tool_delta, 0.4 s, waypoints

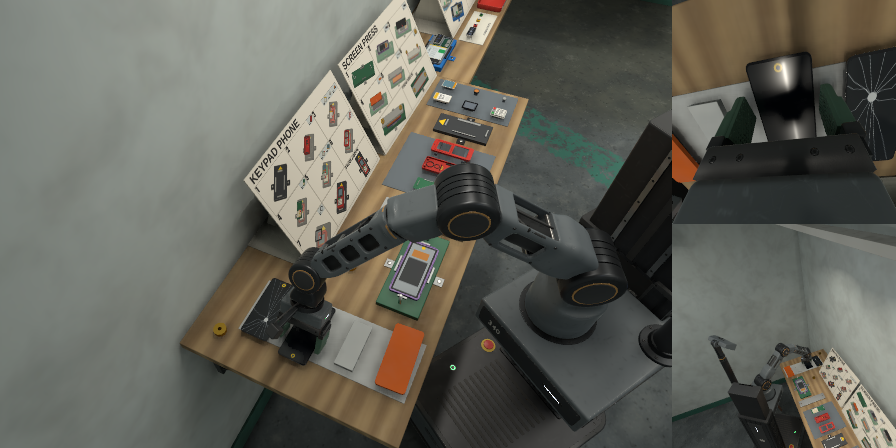R -98 1009 470, -15 94 -30, -89 0 45, 80. Base. Camera 1035, -2 79 61, 100 2 0

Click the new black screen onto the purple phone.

R500500500500500500484 B500500500
